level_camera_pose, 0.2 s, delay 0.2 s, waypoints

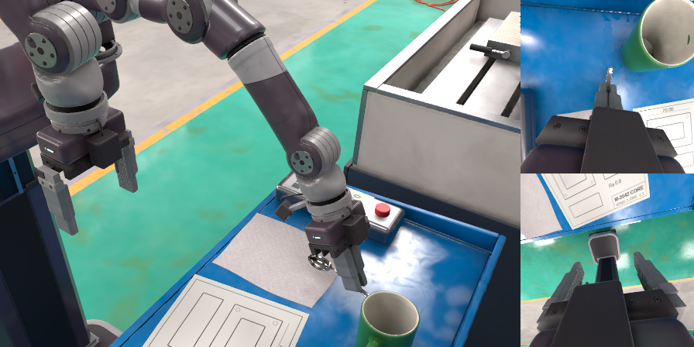R -210 428 520, 0 100 0, -55 0 -83, 94. L 157 615 553, 33 89 -30, -67 0 -74, 6. Camera 1627, 1 59 81, 100 -1 0
R448607380500600500445500417094 L539654388533589470433500426006

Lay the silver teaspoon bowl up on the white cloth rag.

R447607380500600500444500417094 L524651401531590470431499427000
